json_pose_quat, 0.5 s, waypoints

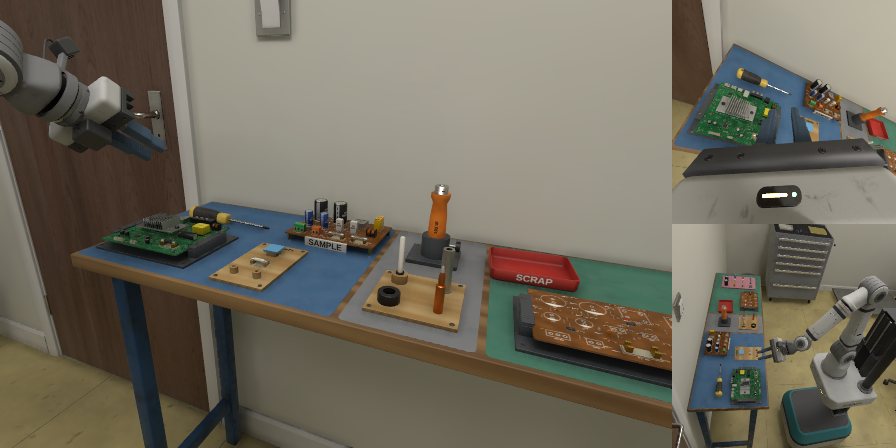R 527 5 198, 80 -22 -56, 10 -87 48, 20. Base. Camera 11 -457 294, 91 26 -33, 28 -96 2
{"arm": {"position": [0.527, 0.005, 0.198], "rotation": [0.202, 0.869, 0.154, 0.425], "gripper": 0.020}, "base": [0.000, 0.000, 0.000]}

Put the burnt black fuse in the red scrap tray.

{"arm": {"position": [0.530, 0.009, 0.176], "rotation": [0.237, 0.740, 0.545, 0.313]}}
